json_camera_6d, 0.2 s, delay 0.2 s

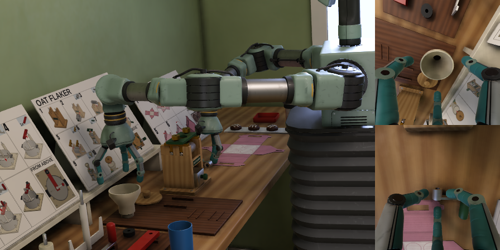R 76 117 2111, 2 100 10, -58 -7 81, 41, tips 0 -29 146, 25 14 146, -24 14 146. L -182 138 1691, 9 96 25, -90 19 -40, 106, tips 0 62 147, 53 -31 147, -52 -30 147. Base. Camera 670, -9 -97 -25
{"right": {"position": [0.076, 0.117, 2.111], "rotation": [-0.813, 0.068, -0.578, -0.582, -0.069, 0.810], "gripper": 0.041, "thumb": [0.000, -0.029, 0.146], "index": [0.025, 0.014, 0.146], "middle": [-0.024, 0.014, 0.146]}, "left": {"position": [-0.182, 0.138, 1.691], "rotation": [0.436, 0.189, -0.880, -0.896, 0.185, -0.404], "gripper": 0.106, "thumb": [0.000, 0.062, 0.147], "index": [0.053, -0.031, 0.147], "middle": [-0.052, -0.030, 0.147]}, "base": [0.000, 0.000, 0.000]}

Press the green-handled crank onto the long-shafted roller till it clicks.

{"right": {"position": [0.077, 0.128, 2.113], "rotation": [-0.816, 0.067, -0.574, -0.577, -0.069, 0.814], "gripper": 0.034, "thumb": [0.000, -0.023, 0.147], "index": [0.020, 0.012, 0.147], "middle": [-0.025, 0.014, 0.147]}, "left": {"position": [-0.182, 0.138, 1.691], "rotation": [0.436, 0.190, -0.880, -0.896, 0.185, -0.404], "gripper": 0.106, "thumb": [0.000, 0.062, 0.147], "index": [0.053, -0.031, 0.147], "middle": [-0.053, -0.030, 0.147]}, "base": [0.000, 0.000, 0.000]}
